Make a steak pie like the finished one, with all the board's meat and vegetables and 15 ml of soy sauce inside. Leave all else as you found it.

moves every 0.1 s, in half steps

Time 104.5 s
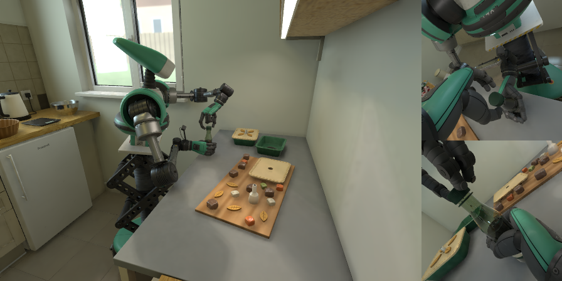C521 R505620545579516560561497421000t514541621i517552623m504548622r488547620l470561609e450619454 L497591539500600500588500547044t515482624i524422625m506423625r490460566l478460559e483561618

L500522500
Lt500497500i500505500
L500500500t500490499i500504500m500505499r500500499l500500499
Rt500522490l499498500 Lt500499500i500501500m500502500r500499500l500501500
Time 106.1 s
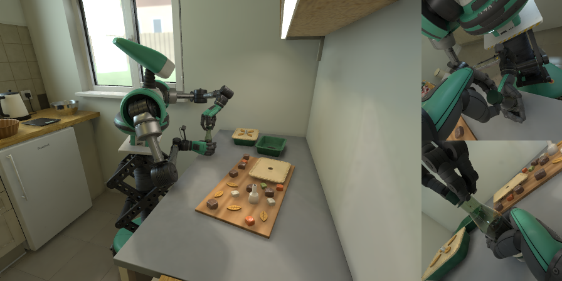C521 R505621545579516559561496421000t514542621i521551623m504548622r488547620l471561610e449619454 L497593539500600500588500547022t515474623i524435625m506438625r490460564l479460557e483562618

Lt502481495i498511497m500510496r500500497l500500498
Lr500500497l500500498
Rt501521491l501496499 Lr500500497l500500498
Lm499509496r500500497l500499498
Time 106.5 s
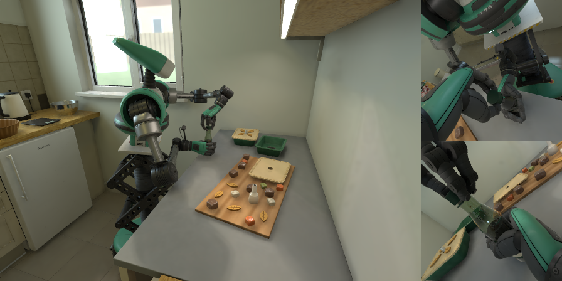C521 R505621545579516559561496421000t514541621i521551623m504548622r488547620l471560609e449619454 L497593539500600500588500547022t515474624i524436625m507439625r490460560l479460554e483562618

hold
Lr500499497l500499498
Rt501516494i499492497l501498500
Rt500505498i500497499m500499500l500499500
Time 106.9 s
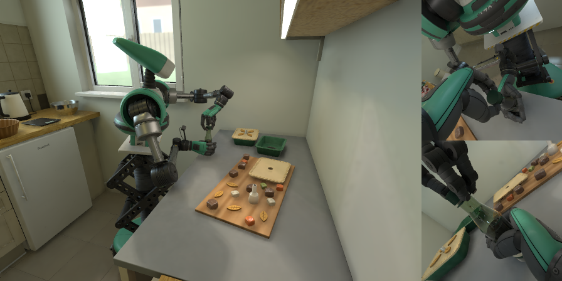C521 R505621545579516559561496421000t514541621i521551623m504548622r488547620l471561610e449619454 L497593539500600500588500547022t515474624i524436625m506439625r490459557l478459552e483562618

Rt500499500i500501500m500501500r500501500l500501500 Lr499499499l500499498
Ri500501500m500502500r500502500l500501500
R499500502t499499500i500502500m500503500r500503500l500502500
Rt499499500i500502500m500503500r500503500l500502500 Lt503481494r500498499
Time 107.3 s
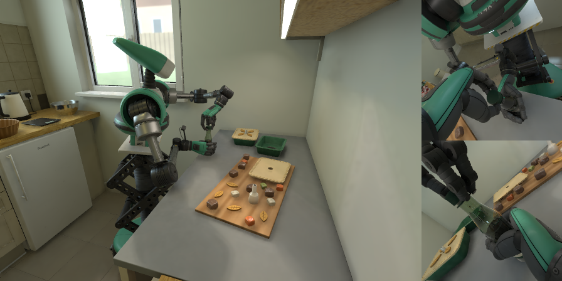C521 R505621545579516559561497421000t515538621i521554623m504550622r488549620l471563610e449619454 L497593539500600500588500547022t515474624i524436625m506439625r490458557l478458551e483562618

Rt499495500i500506500m500508501r500508501l500505500
Rt500484502i500516501m500518502r500519501l501510499
Rt501476503i500523502m500523503r500524501l500512500
Rt501476502i500523501m500524502r500524501l500516500
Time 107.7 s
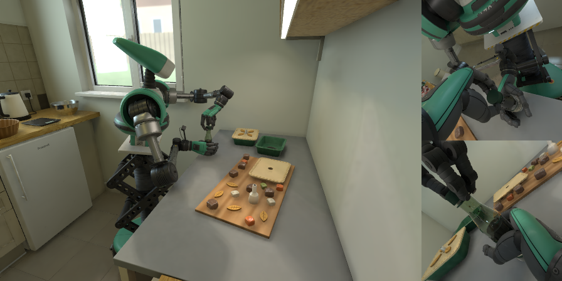C521 R505621545579516560561497421036t515520624i521572625m504570625r488570621l472574609e449619454 L497593539500600500588500547022t516474623i524435625m506439625r490457556l478458550e483562618

Rt501482501i500517501r500516501l500516500
Rt500492500m500512500r500512500l501511500
hold
Rl501501500
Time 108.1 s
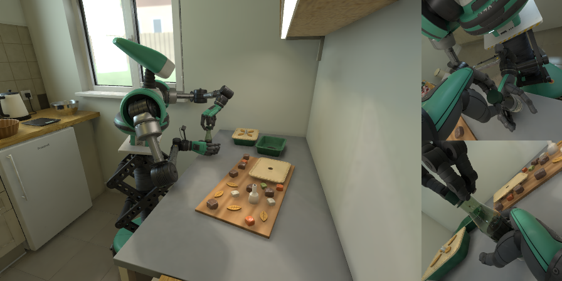C521 R505621545579516560561497421062t515508624i521585625m504584625r488585622l472588609e449619454 L497593539500600500588500547022t516474623i524435625m506439625r490457556l478458550e483562618

hold
Lt501481495
hold
hold
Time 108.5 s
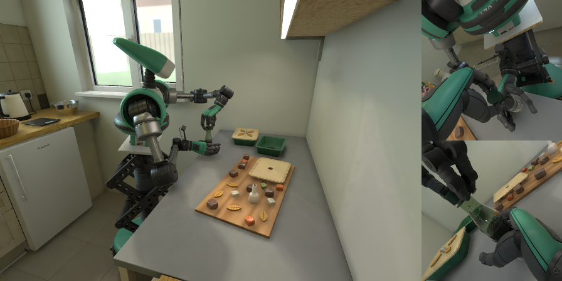C521 R505621545579516560561497421062t515508624i521585625m504585625r488585621l473588609e449619454 L497593539500600500588500547022t516474624i524435625m506439625r490457556l478458550e483562618

R480496486t500498500i500502500m500502500r500502500l500502500
R460492468
R447490459r500502500e459496461 L500496500500498500500
R444488456e451494459 L500494500500490500500e497492510
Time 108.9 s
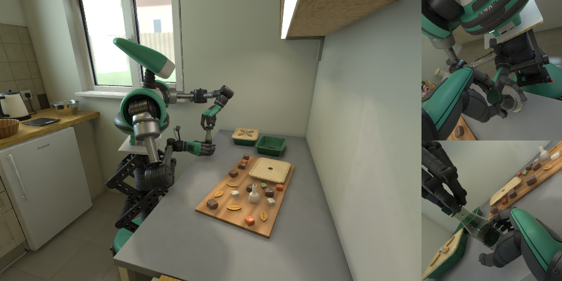C521 R496619538579516560561497421065t515506624i521587625m504587625r488587621l473588609e444618448 L497593539500600500588500548022t516474624i524435625m506439625r490457556l478458550e483562618

R446488452503502499500 L500494500500464500500e488492532
R456488446503506499500t500503500i500498500m500498500r500497500l499500500 L499494502500434500500t501478493i498513496m500509496
R484492434501514498500t501507500i499497500m500499500l499499500e468476457 L499498502500414500500t502475491i498515495m500511495
R515496418501524498500t500503500i500498500m500498500r500498500l500501500e462476460 L499498502500404500500t502472489i498516494m500512494
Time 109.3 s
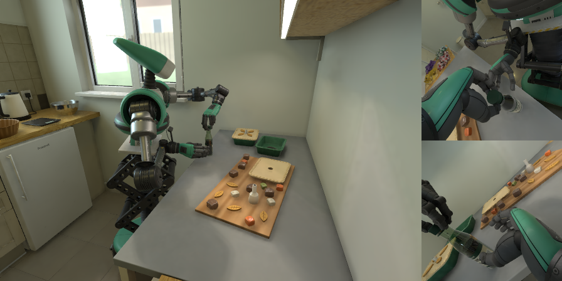C521 R490617525583515554555497416060t515510624i521585625m504586625r488585621l473586610e436614439 L498592539500600501552499585021t515474624i524436625m506439625r490457556l478458550e478561628

R530498410503528499500t500507500i500497500m500498500l500500499e455478464 L499496502500402500500t503472490
R535498408504530497500t500498500i500499500m500499500l499502499e449482472 L498496499500400500500i497516494
R539498410504532497500t500498500i499500500l499501499e421490487 L498496499498400499500
R540498408504532497500i500501500l499502499e396498506 L497498501498400499500
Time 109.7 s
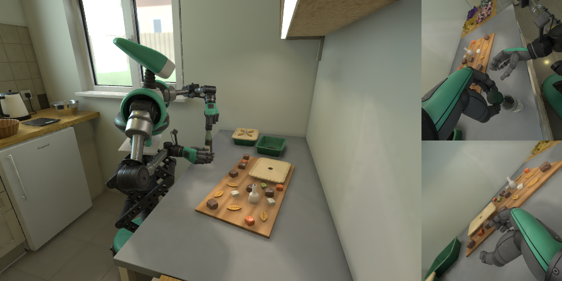C521 R499616504593513535535498406059t515510624i521583625m504584625r488585621l473584611e424610432 L498592539500600501480499598021t515474624i524436625m507439625r490457556l478458550e469556641

R538500407503532499500l499504499e397504517 L496498500500400500500
R539500405501532498500l499504499e420506525 L496498500500400500500
R542500405501532498500e448508523 L500498500500400500500
R544498408502530501500e468510524 L503498499500400500500
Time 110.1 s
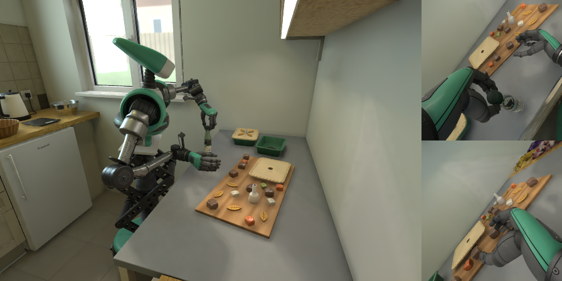C521 R507616483598512513514499401060t515510624i521584625m504585625r488585621l473586610e407610436 L497592540500600500419500558021t515474624i524436625m507439625r490457556l478458550e468548641

R553494417497522510500e496510512 L501498498502398501500
R565488430491512518500t500504500i500497500m500497500r500497500l500502499 L500496500502400501500
R567484451486500524500t500505500i500495500m500495500r500495500l500500499 L500498500503412499500t505472490m499512495
R565482474483490529500t500502500i500499500m500500501l500499499 L501498498504428500500e534476428
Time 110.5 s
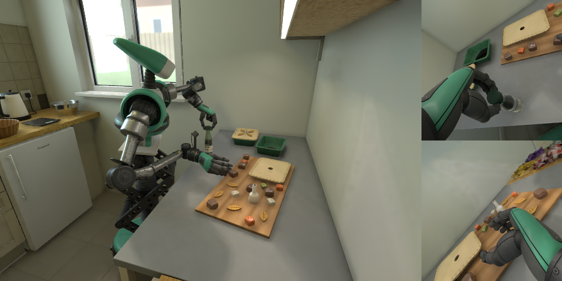C521 R521614469596526507509492401053t515513624i521581625m504581625r488582621l474584611e410611435 L497592539500600499400500494021t515474624i524436625m506439625r490457556l478458550e478543626

R558482491485486530500t500509500i500496500m500498500l499498499 L500502500504456502500e517474453
R551480497485484530500t500501500i500499500m500498500l499505498 L499502502
R546480498485482530500t500507500i500495500l499501498e552484477 L499502502e500488496
R543478499483482529500t500497500i499500500l499499499e553476475 L499502502t502481495i498511497m499507497
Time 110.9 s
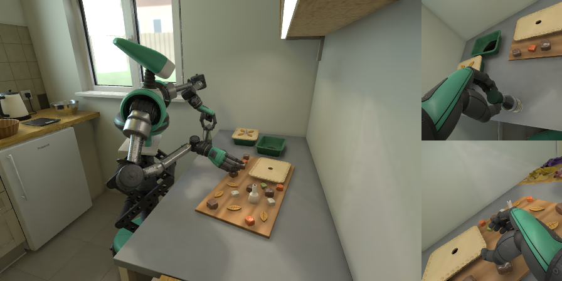C521 R532611469586548514524485404046t515518624i521578625m504580625r488580621l473584609e421609431 L497593539500600500402500481021t516474624i524436625m506440625r490457556l478458550e480539620

R538480495483482529500i500501500l500497500e549476478 Lt501493499i499504499m500503499
R535480493486482529500t500501500i500497500m500497500r500497500l500498500e548476480 Lt500501500i500499500m500499500
R530478495486482529500m500495500r500495500l500495500e548474480 Lt500501500i500499500
R527476496486482529500i500498500m500499500r500495500l500495500e548470481 Lt500501500i500498500m500498500
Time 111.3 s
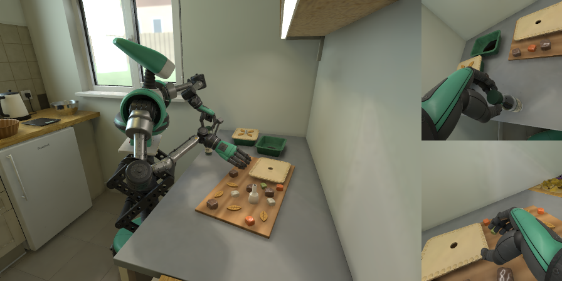C521 R538607468572567519541481411043t515518624i521575626m504576625r488577622l473579609e432603426 L497593539500600500402500481025t516476624i524434625m506438625r490457556l478458550e480538620

R522476493485482530500t501513498i500494499m500497499 Lt500502500i500498500m500498500
R518476491483482529500t500502500i500498500m500499500 Lt500505500i500494500m500492500r500501501l500501501
R516476490484482528500t500511498i500493499m500496499 Lt500509500i500489500m500484500r500500503l501503503
R513476491486482529500t499494501i500502501m500499501 Lt499506500i500491500m500487500r500502506l500501504
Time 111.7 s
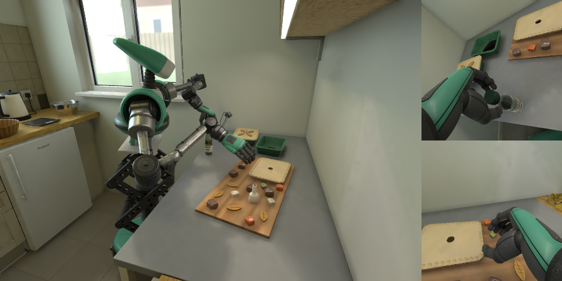C521 R542603466552583518557482420031t515526623i521571625m504574625r488575622l473577609e441597423 L497593539500600500402500481041t516482624i524426625m506427625r490457558l478460552e480538620

R511476492486482529500i500502500 L500500500r500501504l501502504
R509474491486482529500t500493501 L500498500r500502506l500501505
R511474492483484529500 L500482500r500501505l501501504
R511476492483484529500 L500464500r500502503l500500503
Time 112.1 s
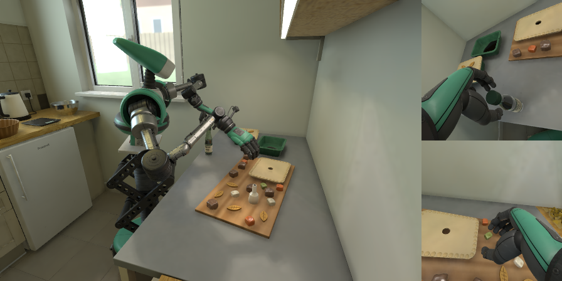C521 R543598464530594513570487430039t515520624i521574625m504574626r488575622l473577609e451591423 L497590539500600500402500481046t515484624i524423625m506423625r490460565l479461558e480538620

R511476492484482528500 L500452500r500500502
R510476494486482529500 L500448500l500500501
R510478494486484529500 L499456502e487464500
R510480494486486524500 L499468502e483458503
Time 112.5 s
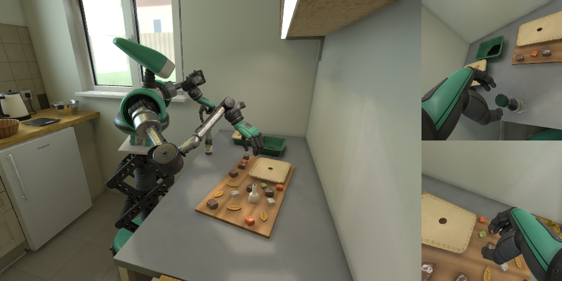C521 R545594462508600505581496441040t515519624i521574625m504574626r488575622l473577609e461587426 L497580539500600500402500481046t515484624i524423625m506423625r490460566l478461559e478533620

R507484495488490519500 L500482500e488472501
R504490497491494513500
hold
R500498500499498502500
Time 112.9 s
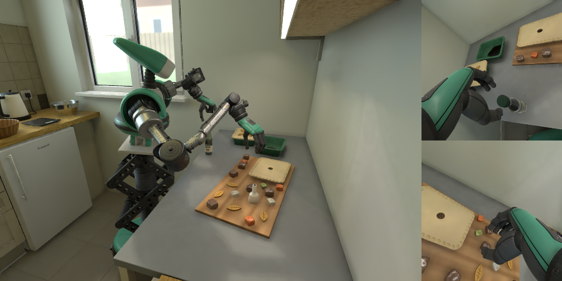C521 R545592462500600500583500444040t515519624i521574625m504574626r488575622l473577609e466584429 L497579539500600500402500481046t515484624i524423625m506423625r490460566l478461559e476529620

hold
hold
hold
Lt500503501i499495501m500505499
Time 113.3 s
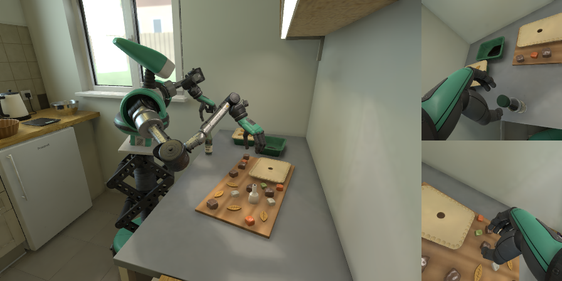C521 R545592462500600500583500445040t515519624i521574625m504574626r488575622l473577609e466584429 L497579539500600500402500481046t515484624i524423625m506423625r490460566l478461559e476529620

Lt500511502i497486502m499517489
Lt500521501i495477500m499530471
Lt500524498i493480498m500526460
Li494485496m501516462
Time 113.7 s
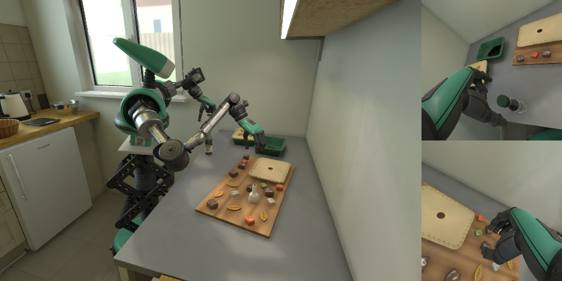C521 R545592462500600500583500445040t515519624i521574625m504574626r488575622l473577609e466584429 L497579539500600500402500481065t515506625i518399625m505454590r490460566l478461559e477529620

Lm501506481
Lm501502493
Lm500500496
Lt500501500
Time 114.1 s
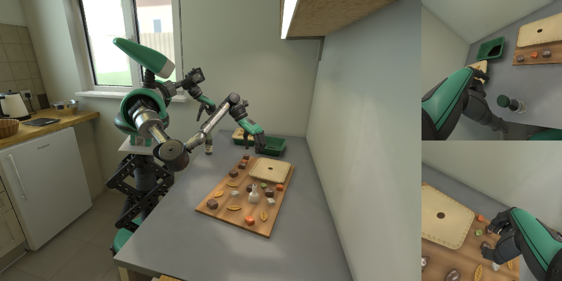C521 R545592462500600500583500445040t515519624i521574625m504574626r488575622l473577609e466584429 L497579539500600500402500481071t515512623i516394623m506456576r490460566l478461559e477529620

hold
L507498504500502500500t500491501i499512502
L526496511500508500500t500488501i499517502
R500500500 L550492521500518500500t501486501i500517501
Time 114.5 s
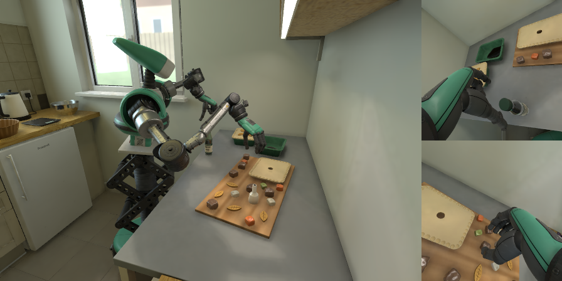C521 R545592462500600500583500445040t515519624i521574625m504574626r488575622l473577609e466584429 L501579541500600500401500486058t515504624i515407625m506456574r490460566l478461559e476530622

L571488532498526499500i500513500
L582486537498530499500i500511500
L580486536500530500500t500498499i500506501e480522544
L572488530499528497500t499499498i500504500e482512531
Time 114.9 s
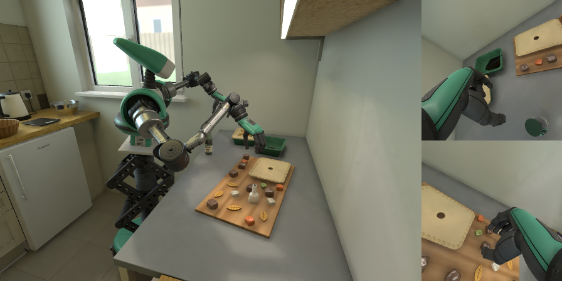C521 R545592462500600500583500445040t515519624i521574625m504574626r488575622l473577609e466584429 L518576549499600500400499507044t516496625i515419626m506456574r490460566l478461559e472535632

L554490521499520497500t499493499e489512521
L535492515499512497500i500501500e495508511
L516498508500506500500t500494500i501508499m500500499r500500499
Lt500499500i500501500m500501500r500501500
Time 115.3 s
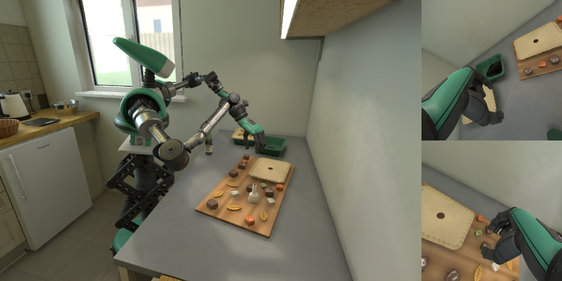C521 R545592462500600500583500445040t515519624i521574625m504574626r488575622l473577609e466584429 L525575551499600500401499516034t515489624i515424625m506456574r490460566l478461559e470537635

L498500499t500496500i500499500r500500501
Lm500500501r500500501
hold
hold
